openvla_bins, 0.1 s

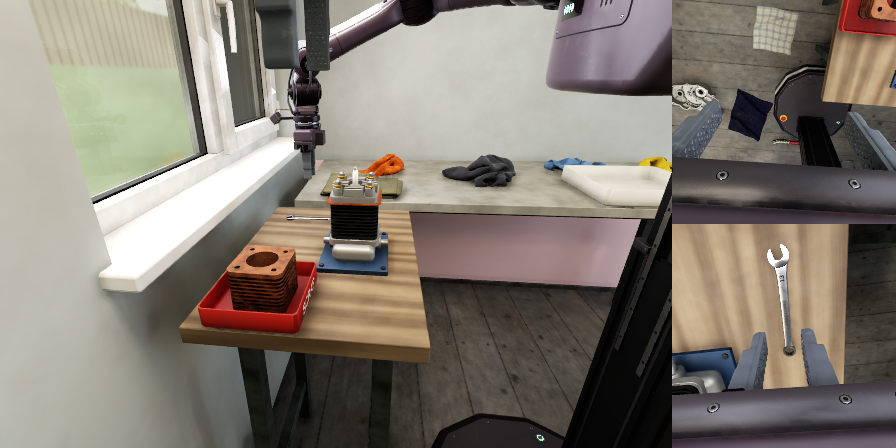R -73 -141 945, 2 92 40, 17 -40 90, 30. L -25 -130 261, 2 92 40, 14 -40 91, 110. Base. Camera 383, -2 -92 -40

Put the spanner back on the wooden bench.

128 128 128 128 128 128 70 128 128 128 128 128 128 255 128 128 128
